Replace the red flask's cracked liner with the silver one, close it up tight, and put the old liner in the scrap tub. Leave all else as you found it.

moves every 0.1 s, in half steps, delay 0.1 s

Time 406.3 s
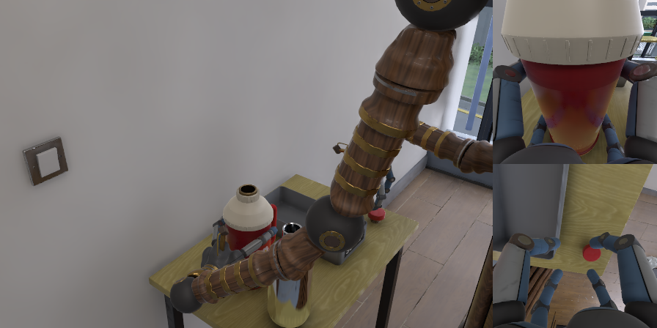C530 R587709567500600501595500530083t500449679i552500679m500551679r449500679e658637490 L498715513550518585568431475165t500593680i590495680m506408679r412505680e539635432

R421442453498496501500 Lt502467501
R422442451500496500500 Lt502467501
R422442451500496500500 Lt502467501i451533493
R421442453498496501500 Lt502467501
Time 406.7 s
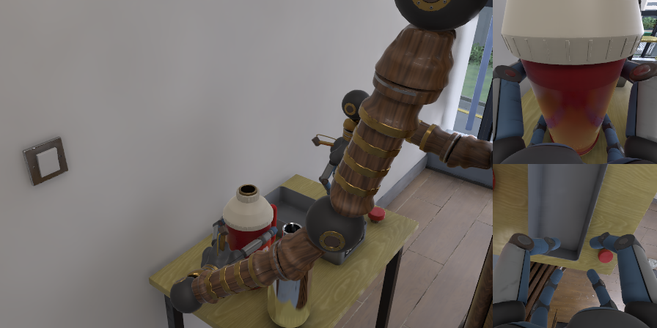C530 R569696556500600501594499533083t500449679i552500679m500551679r449500679e651636492 L498715513550518585568431475165t500593680i590495680m506408679r412505680e540635432

R422442454 Lt503467501
R423442453498496501500 Lt503467501
R423442453 Lt503467501
R423442453498496501500 Lt503467501
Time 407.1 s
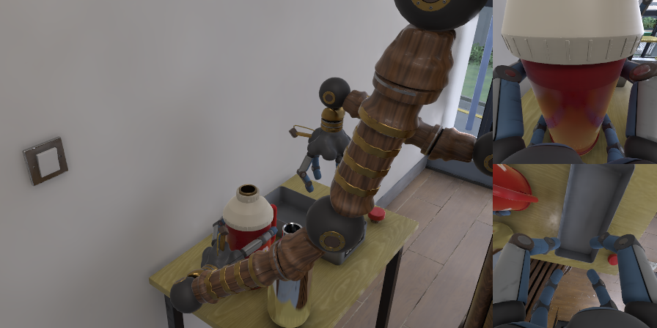C530 R551684545500600501594500535083t500449679i552500679m500551679r449500679e641633496 L498715513550518585568431475165t500593680i590495680m506408679r412505680e540635432

R423442453500496500500 Lt503467501
R423442453500496500500 Lt503467501
R422442451498496501500 Lt503467501
R422442451498496501500 Lt503467501
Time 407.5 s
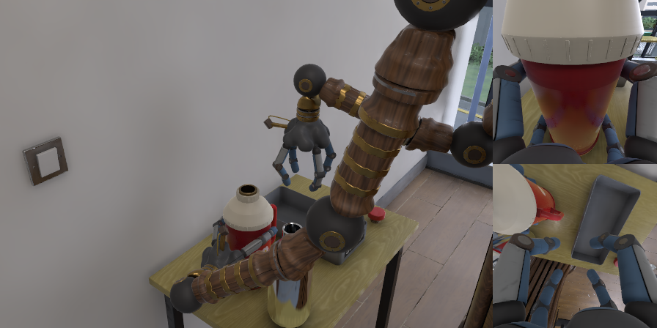C530 R533671535500600501593500538083t500449679i552500679m500551679r449500679e627627499 L498715513550518585568431475165t500593680i590495680m506408680r412505680e540635432

R422444451498496501500 Lt503467501
R421450450498496501500 Lt503467501i450533493
R416462446500496500500 Lt503467501
R415476445500496500500 Lt503467501
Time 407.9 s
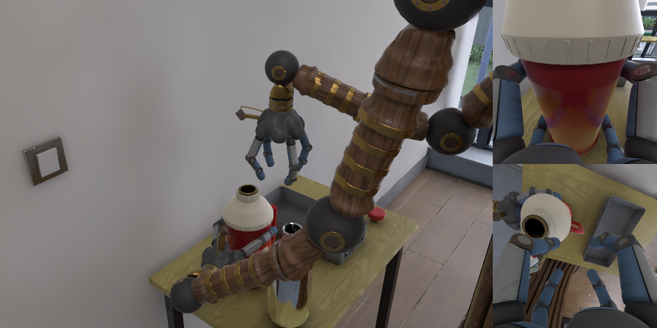C530 R514660523501600500591499541083t500449679i552500679m500551679r449500679e611618499 L498715513550518585568431475165t500593680i590495680m506408680r412505680e540635431

R416494443500496503500 Lt503467501
R432516454500496503500 Lt503467501r551468491
R462540474 Lt503467501
R487550490t500506500i494500500m500494500r505500500 Lt503467501
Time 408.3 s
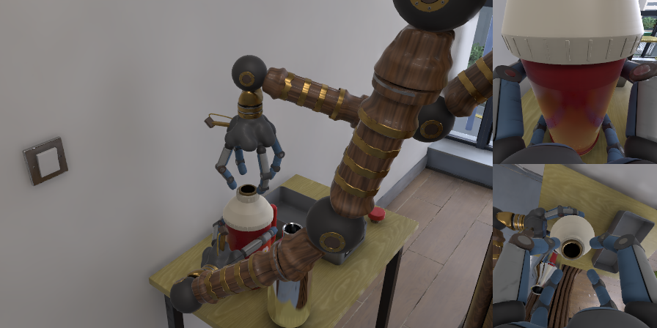C530 R499664514501600500590499543083t500449679i552500679m500551679r449500679e600611497 L498715513550518585568431475165t500593680i590495680m506408680r412505680e540635431

R500546497t500512500i488500500m500488500r511500500 Lt503467501
R504530502t500513500i487500500m500488500r512500500 Lt503467501
Rt500513500i487500500m500487500r512500500 Lt503467501
Rt500512500i487500500m500487500r512500500 Lt503467501
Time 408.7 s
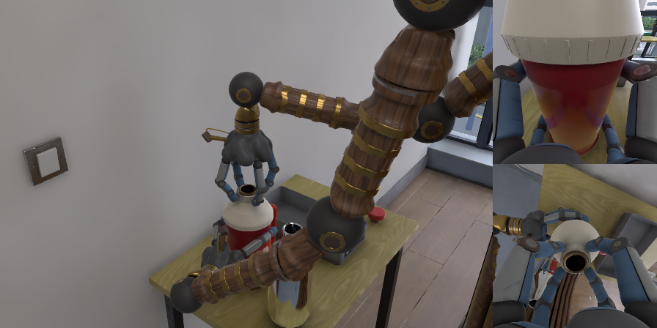C530 R498671514500600500590500543057t500462679i540500680m500539679r461500679e601611496 L498715513550518585568431475165t500593680i590495680m506408679r412505680e540635431

R504498499t500506497i491500496m500492497r507500497 Lt503467501
Rt500517490i474500486m500475486r523500488 Lt503467501
Rt500528482i459500474m500460474r537500476 Lt503467501
Rt500532481i455500471m501457472r541500474 Lt503467501i449532493
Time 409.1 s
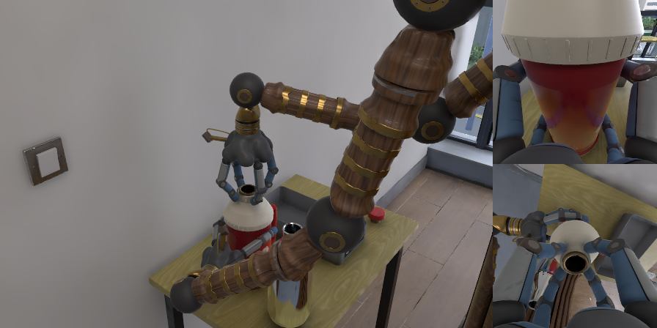C530 R498671514500600500590500543053t500464678i538500679m499537678r465500678e601612496 L498715513550518585568431475165t500593680i590495680m506408680r412505680e540635431

R504496499500490500500i456500472r540501475 Lt503467501
R504494499500474500500t500531483r539501476 Lt503467501r550468492
R503494500500452500500 Lt504467501
R503494498500430500500t500530483i458497474m506457474r541504475 Lt504467501
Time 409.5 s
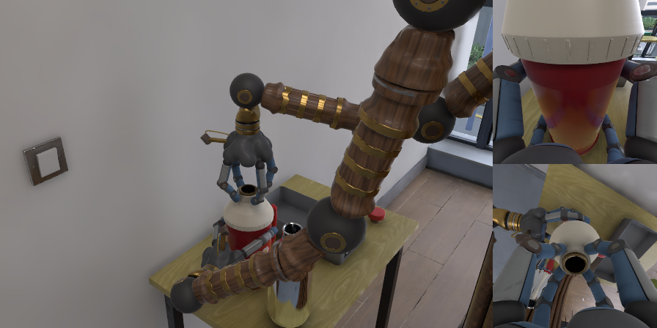C530 R498671514500600500580500560052t500465678i536505678m493536678r464495677e601612497 L498715513549518585568431476165t500593680i590495680m506408679r412506680e541635431

R503494498500412500500i459492474m510458474r541508475e499492528 Lt504467501
R504494499500400500500i459489475m513458474r541511475 Lt504467501
R503494500500396500500 L501500502t504467501
R503494500500394500500i458491473m511458473r540509475 Lt504467501i449533492
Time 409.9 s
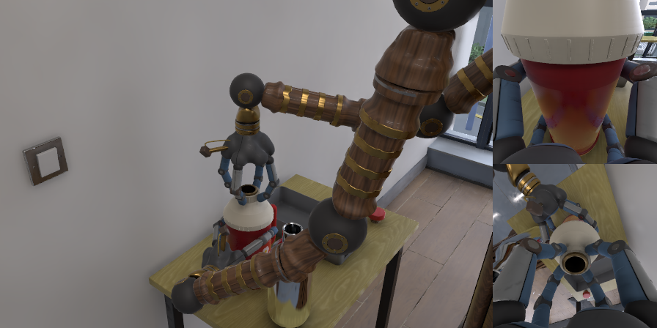C530 R498671514500600500522500598052t500465678i537502678m497536678r465498677e602611503 L498715513549518585568431476165t500593680i590495680m506409680r412506680e541635431

R502494499500396500500 Lt504467501
R502494499498398501500i455494472r538507476 Lt504467501
R502494499500398500500m505457473r537506477 Lt504467501
R502494499499398498500 Lt504467501
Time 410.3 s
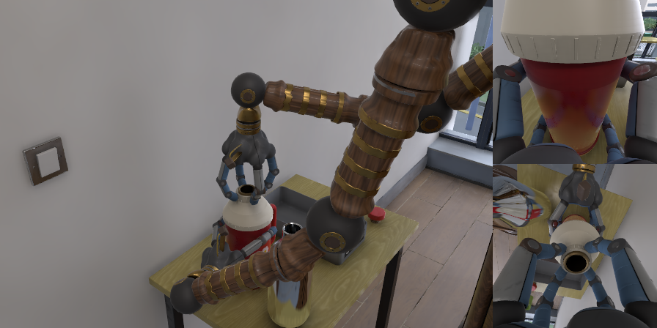C530 R499671514499600501445499584052t500465678i539500679m501536678r467500677e603610508 L498715513549518585567430475165t500593680i590495680m506409680r412506680e540635431

R500494497499398498500 Lt504467501
R502494499500398500500 Lt504467501i448532492
R503494498502398499500r536505478 Lt504467501m467552493
R503496498502398499500e493480530 Lt504467501
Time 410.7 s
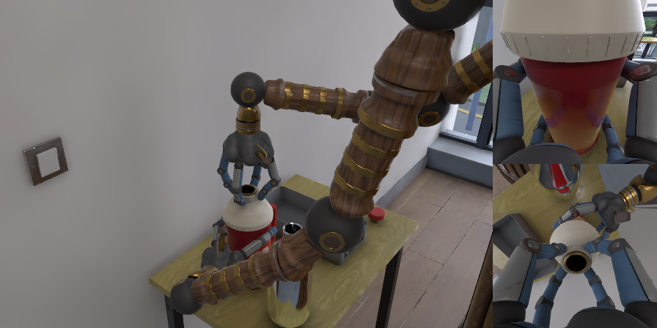C530 R498671514500600500402500520052t500465678i539500679m501536678r467500677e603608513 L498715513549518585568431475165t500594680i590495680m506409680r412506680e540635431

R502494496500398500500 Lt504467501
R503494498500398500500 Lt504467501r549467492
R503496498502398499500 Lt504467501
R503496498502398499500 Lt504467501
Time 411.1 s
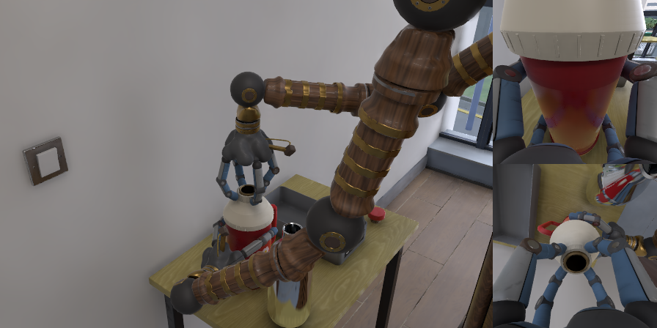C530 R498671514500600500417500444052t500465678i539500679m501536678r467500677e603605519 L498715513550518585568431475165t500594680i590495680m506409680r412506680e540635431

R505494496500398500500 Lt504467501
R505494496500404500500 Lt504467501
R505496496500410500500t500527485i458497475m503461476r532503481 Lt504467501
R504496499500428500500t500513494i479498491m503481491r516502493 Lt504467501
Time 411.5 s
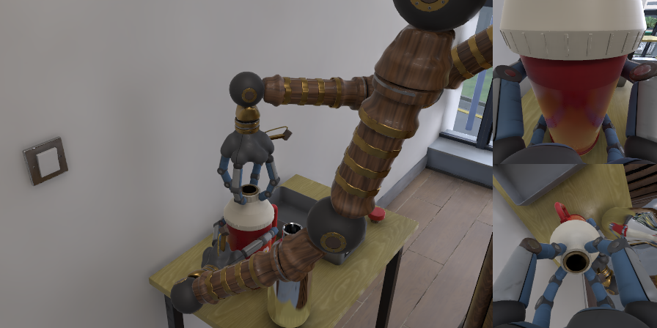C530 R498671514500600500477500403052t500465678i539500679m500536678r467499677e602601524 L498715513550518585568431475165t500594680i590495680m506409680r412506680e540635431

R504496499500448500500t500499500i500500501m501500500r500501500 Lt504467501
R506496498501470502500i501499500m501501500r499501500 Lt504467501
R506496498t500499500i501499500m501501500r499501500 Lt504467501
R506498498500520500500t500499499i502499499m501501499r500501499 Lt504467501
